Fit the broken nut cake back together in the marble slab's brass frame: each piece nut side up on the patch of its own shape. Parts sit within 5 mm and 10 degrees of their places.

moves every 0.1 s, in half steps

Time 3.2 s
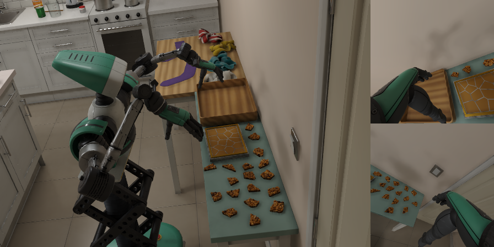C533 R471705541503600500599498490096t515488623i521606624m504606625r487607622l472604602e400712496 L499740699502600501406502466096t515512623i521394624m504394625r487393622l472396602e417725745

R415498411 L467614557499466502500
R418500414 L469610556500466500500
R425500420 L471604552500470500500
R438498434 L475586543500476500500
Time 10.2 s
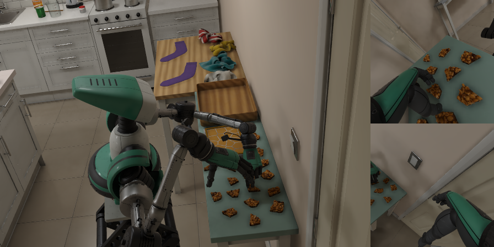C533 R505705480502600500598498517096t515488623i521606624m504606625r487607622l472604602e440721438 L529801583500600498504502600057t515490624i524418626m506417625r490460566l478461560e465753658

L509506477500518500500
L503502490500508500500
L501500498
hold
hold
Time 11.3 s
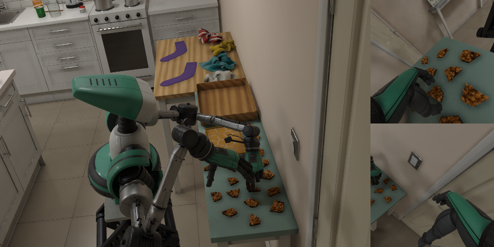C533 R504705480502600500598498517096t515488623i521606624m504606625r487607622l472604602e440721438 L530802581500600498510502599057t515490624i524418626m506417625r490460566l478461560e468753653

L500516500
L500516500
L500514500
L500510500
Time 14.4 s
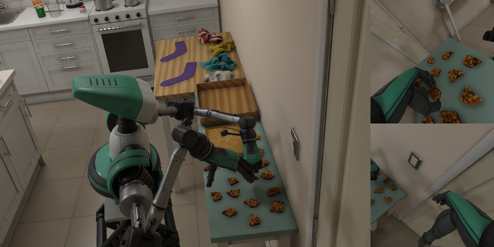C533 R505705480502600500598498517096t515488623i521606624m504606625r487607622l472604602e439721438 L529794586500600498495502600042t515483624i524426625m506427625r490459562l479460556e464750661

L485496573499438502500
L484498579500432500500
L484500579500430500500
L484498579499430502500t501496499
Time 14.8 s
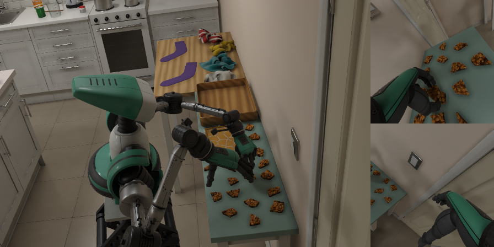C533 R504705480502600500598498517096t515488623i521606624m504606625r487607622l472604602e439721438 L526793602501600499449502586042t515483624i524426625m506427625r490459562l479460556e449748676

L484500579499432502500
L484500579500432500500
L484500579500430500500
L484500579499430502500
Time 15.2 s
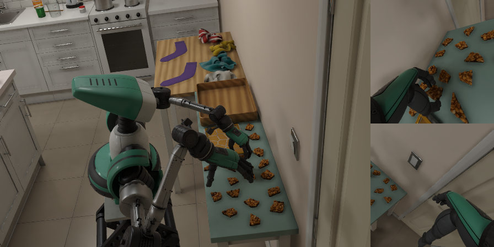C533 R504705480502600500598498517096t515488623i521606624m504606625r487607622l472604602e439721438 L523793619502600499414502551041t515482624i524426625m506427625r490459562l479460556e435745685

L484500579499430502500e454480522
L484500577499430502500e460480518
L484500577500430500500
L486500579500430500500
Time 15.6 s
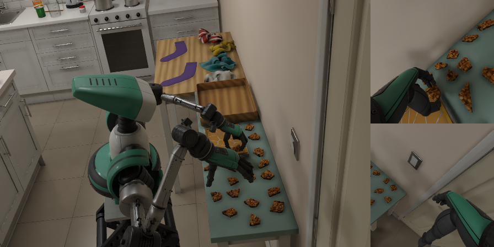C533 R504705480502600500598498517096t515488623i521606624m504606625r487607622l472604602e439721438 L520793636502600500400502502041t516482624i524426625m506427625r490459562l479460556e426741689

L486504579499430502500
L487506575499434502500
L486510571499438502500
L487512559501448502500
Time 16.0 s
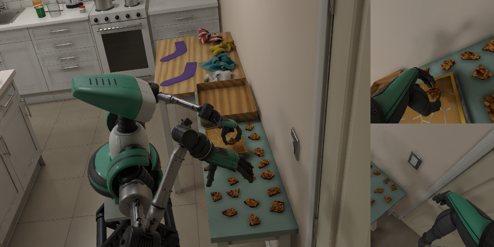C533 R504705480502600500598498517096t515488623i521606624m504606625r487607622l472604602e439721438 L517794652502600500410502456041t516482624i524426625m506427625r490459562l479460556e423740690

L490512543501460502500
L495510526500474500500
L498506514500488500500
hold
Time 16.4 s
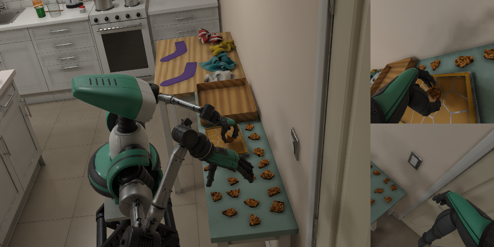C533 R504705480502600500598498517096t515488623i521606624m504606625r487607622l472604602e439721438 L515796658502600501421502438040t516482624i524426625m506427625r490459562l479460556e423741689

hold
hold
L500500500500498500500
hold
hold
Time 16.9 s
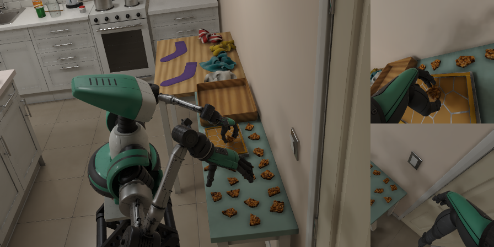C533 R504705480502600500598498517096t515488623i521606624m504606625r487607622l472604602e439721438 L515796658501600501422502438040t516482624i524426625m506427625r490459562l479460556e423741689

hold
L501506498
L499512498
L499516498
L500514500
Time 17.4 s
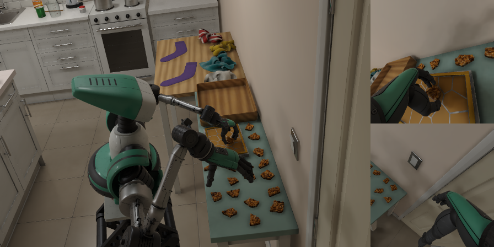C533 R504705480502600500598498517096t515488623i521606624m504606625r487607622l472604602e439721438 L515799658501600501422502438040t516482624i524426625m506427625r490459562l479460556e423742689

L500512500
L500512500t501498500
L500510500t500499500i500501500m500501500
Lt500501500i500499500m500499500
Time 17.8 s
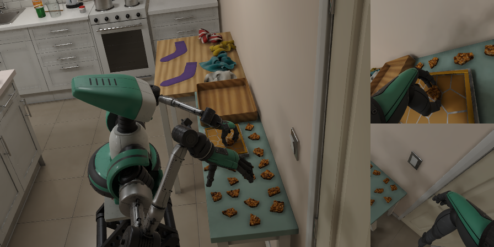C533 R504705480502600500598498517096t515488623i521606624m504606625r487607622l472604602e439721438 L515801658501600501422502438041t516482624i524426625m506427625r490459562l479460556e423743689

Lt500501500i500498500m500498500
Lt500502500i500497500m500497500
Lt500503500i500497500m500497500
L500500500t500504500i500496500m500496500
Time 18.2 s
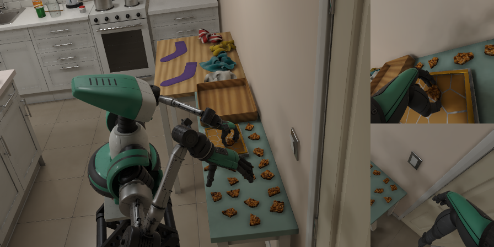C533 R504705480502600500598498517096t515488623i521606624m504606625r487607622l472604602e439721438 L515801658501600501422502438046t516484624i524424625m506424625r490459562l479460556e423743689

Lt500503500m500495500r500500501l500500501
Li500497500r500500502l500501502
Lr500501503l500501503
Lr500501503
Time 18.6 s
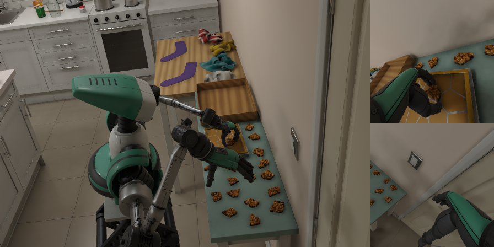C533 R504705480502600500598498517096t515488623i521606624m504606625r487607622l472604602e439721438 L515801658501600501422502438052t516487624i524420625m506419625r490459564l478461558e423743689

L498498499r500500502
L498488499t499500501r500500501l501500501
L500476500
L499466496500504500500
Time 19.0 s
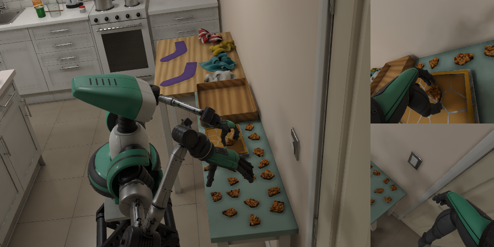C533 R504705480502600500598498517096t515488623i521606624m504606625r487607622l472604602e439721438 L515799658501600501422502438053t515487624i524420625m506419625r490460566l479461559e423742689

L497466489500510500500t500502500i500498500m500498500
L490474468500522500500
L484484446500536500500
L480492424500552500500e490488505
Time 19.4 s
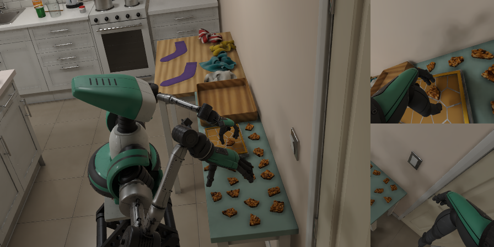C533 R504705480502600500598498517096t515488623i521606624m504606625r487607622l472604602e439721438 L513794652502600501413502450056t515489625i524418625m507418625r490460566l479461559e422740690

L476496410500564500500e493488504
L474498401500568500500
L474498401500568500500
L474500401498568499500
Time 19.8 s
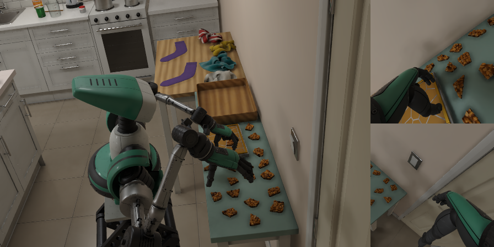C533 R504705480502600500598498517096t515488623i521606624m504606625r487607622l472604602e440721438 L508793632501600501400501496057t515489624i524418625m506417625r490460566l479461559e421740690

L474500401498570499500
L474500401498570499500
L474498401500568500500
L474498401500568500500
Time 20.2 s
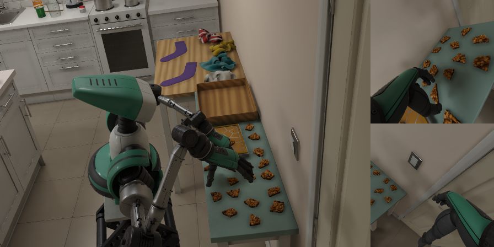C533 R504705480502600500598498517096t515488623i521606624m504606625r487607622l472604602e440721438 L503793614501600500408501539057t515489624i524418625m506417625r490460566l479461559e427743688

L474500401498568499500e552516479
L474502401498568499500
L476502402498568499500
L475510405500566500500
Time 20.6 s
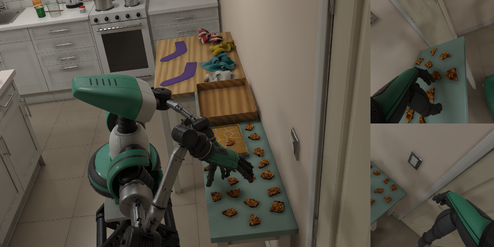C533 R504705480502600500598498517096t515488623i521606624m504606625r487607622l472604602e439721438 L497794590501600499443501582057t515489624i524418625m506417625r490460566l479461559e439747683

L477520412500562500500
L482524426498552499500
L487524444498538499500
L490522468498522499500
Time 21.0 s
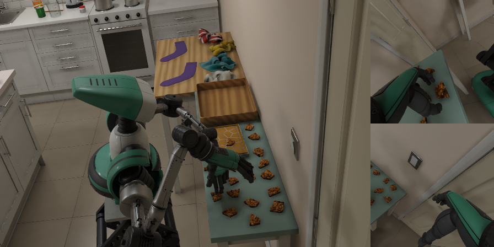C533 R505705480502600500598498517096t515488623i521606624m504606625r487607622l472604602e440721438 L493798574500600499477501597057t515489624i524418625m506417625r490460566l479461559e451752673

L494516484500512500500
hold
L500502500
hold
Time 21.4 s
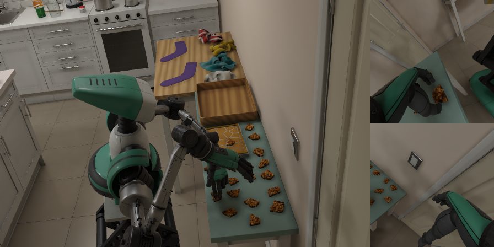C533 R504705480502600500598498517096t515488623i521606624m504606625r487607622l472604602e439721438 L493801572500600499483501598057t515489624i524418625m506417625r490460566l479461559e452754671

hold
hold
L500506500
L500516500
L500522500
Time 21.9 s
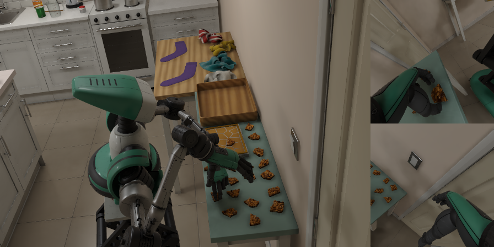C533 R504705480502600500598498517096t515488623i521606624m504606625r487607622l472604602e439721438 L493802572500600499482501598057t515489624i524418625m506417625r490460566l479461559e452754671

L500524500t500497500i500503500m500503500
L500520500t500495500i500505500m500505500
L500514500t500495500i500505500m500505500
Lt500495500i500505500m500505500
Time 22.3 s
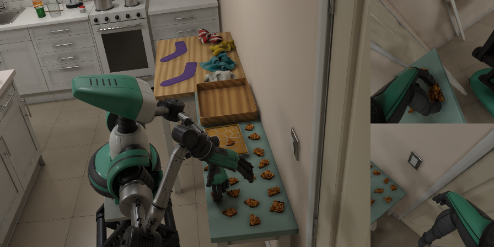C533 R504705480502600500598498517096t515488623i521606624m504606625r487607622l472604602e439721438 L493807572500600499482501598048t515485625i524422625m506422625r490460566l479461559e451756671

Lt500496500i500505500m500505500
Lt500496500m500505500
Lt500501500i499499500m500505500
Lm500505500
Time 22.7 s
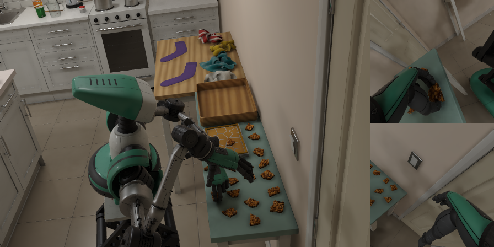C533 R504705480502600500598498517096t515488623i521606624m504606625r487607622l472604602e439721438 L493807572500600499482501598043t515484625i524424625m506427625r490460566l479461559e451756671

Lm500505500
Lt500496499i500501500m500501499
Lt500494499i500502500r500500498l500500499
L500496500r500500497l500500498
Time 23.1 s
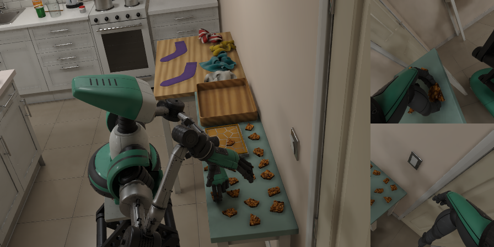C533 R504705480502600500598498517096t515488623i521606624m504606625r487607622l472604602e439721438 L493807572500600499482501598042t515484624i523424625m506429625r490460565l479461559e451756671

L500480500i500502500m500502500e505486504
L500460500r500499498l500500498
L505446505500496500500l500499498
L511444513500490500500m500503499r500499499
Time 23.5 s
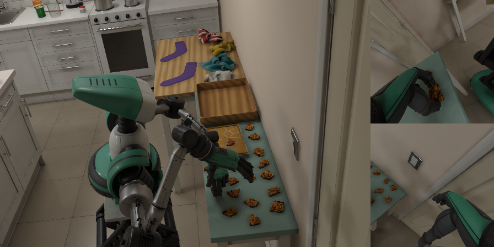C533 R504705480502600500598498517096t515488623i521606624m504606625r487607622l472604602e439721438 L493798573500600498480502598041t515483624i523425625m507429626r490459562l479460556e452753672

L525458530500476500500
L536474548500460500500
L543488566500444500500
L544496577500432500500
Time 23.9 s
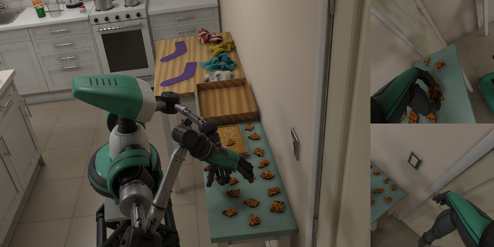C533 R504705480502600500598498517096t515488623i521606624m504606625r487607622l472604602e439721438 L501793584501600499450502587041t515483624i523425625m507429625r490459562l479460556e447749677

L542500585500428500500
L536500585500428500500
L530500584500426500500
L526500584500426500500e465488519
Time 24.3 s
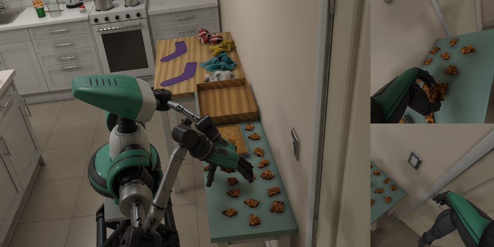C533 R504705480502600500598498517096t515488623i521606624m504606625r487607622l472604602e439721438 L509793602502600499413502549040t515483624i523425625m507429625r490459562l479460556e438747683

L519500585500426500500e473488513
L513500585501426502500
L507500583501426502500
L505500583500426500500
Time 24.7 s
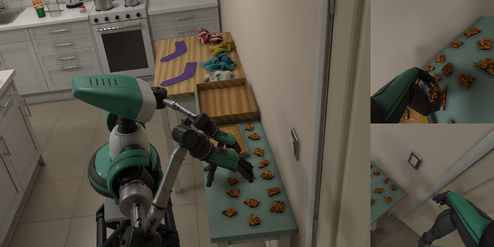C533 R504705480502600500598498517096t515488623i521606624m504606625r487607622l472604602e439721438 L511793620502600500400502497040t515482624i523425625m507430625r490459562l479460556e432745686

L501502584500426500500
L497502584501426502500
L492500585501424502500
L488500584501424502500e502496501
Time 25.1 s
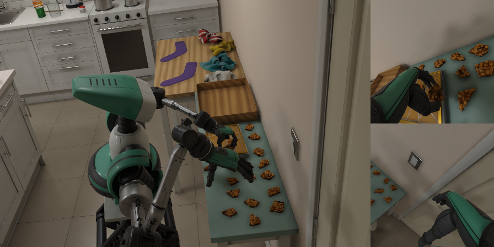C533 R504705480502600500598498517096t515488623i521606624m504606625r487607622l472604602e439721438 L511793638502600500416502446040t515482624i523425625m507430625r490459562l479460556e430746687

L487502584501426502500
L487504584501426502500
L486508579499428502500
L485510575499434502500
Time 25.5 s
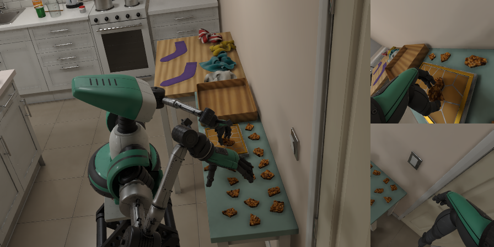C533 R504705480502600500598498517096t515488623i521606624m504606625r487607622l472604602e439721438 L508794655502600501454502411040t515482624i523425625m507430625r490459562l479460556e430745687

L486512563501444502500
L489512547501458502500
L492510527499474502500
L496506513500488500500
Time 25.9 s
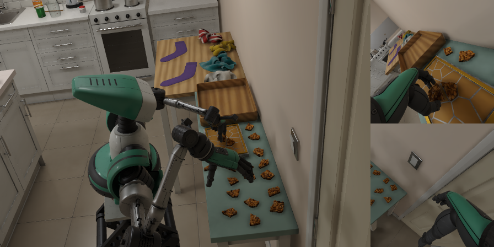C533 R504705480502600500598498517096t515488623i521606624m504606625r487607622l472604602e439721438 L506796663500600501479501402040t515482624i523425625m507430625r490459562l479460556e430747686

L499502504502496501500
hold
hold
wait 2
L501502498
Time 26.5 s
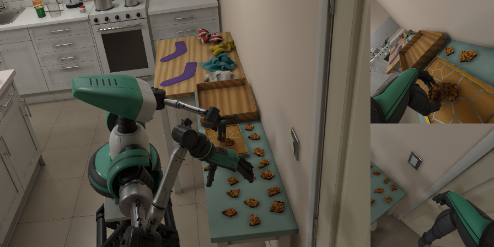C533 R504705480502600500598498517096t515488623i521606624m504606625r487607622l472604602e439721438 L506796664500600502480502402040t515482624i523425625m507430625r490459562l479460556e430747686

L503504497
L502506499
L501508498
L498512499
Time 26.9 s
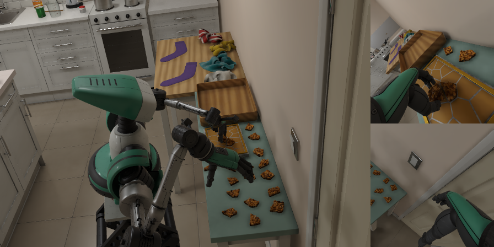C533 R504705480502600500598498517096t515488623i521606624m504606625r487607622l472604602e439721438 L506798663500600502480502402040t515482624i523425625m507430625r490459562l479460556e431748686

L500514500
L500514500
L500512500i500501500m500501500
L500508500t500499500
